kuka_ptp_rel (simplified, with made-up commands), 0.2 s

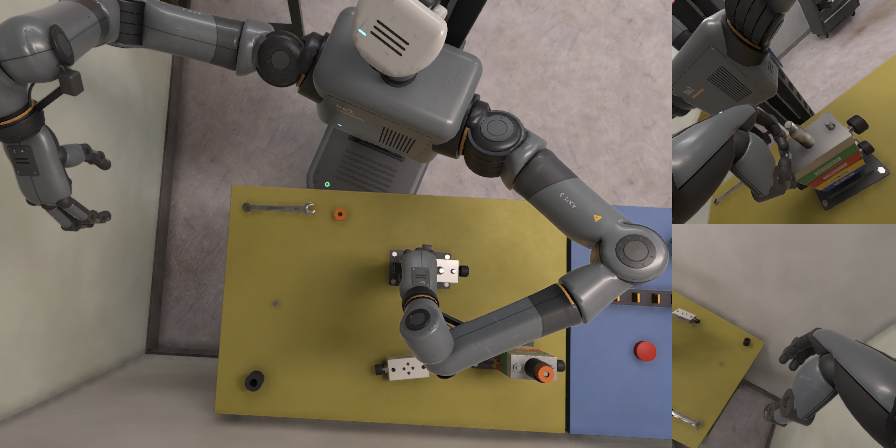R joints 66 94 -6 100 115 -103 23, 448 -334 472, -6 16 -98, 94 33 0, 61, tips 17 8 124, 27 85 125, 6 86 124, -13 40 66. L joints 103 87 -101 113 -41 96 59, 351 195 184, 0 0 -100, 94 34 -1, 2, tips 19 -33 108, 25 -58 110, 6 -45 64, -14 -43 57. Torso joints 546. Base. Camera 411 36 1126, -8 -4 -100, -40 92 0

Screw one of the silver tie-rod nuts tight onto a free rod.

L: GRIP(4.2)
L: SET_thumb({thumb_x 0.0, thumb_y 8.1, thumb_z 2.1})
L: SET_index({index_x 1.0, index_y -7.0, index_z 3.0})
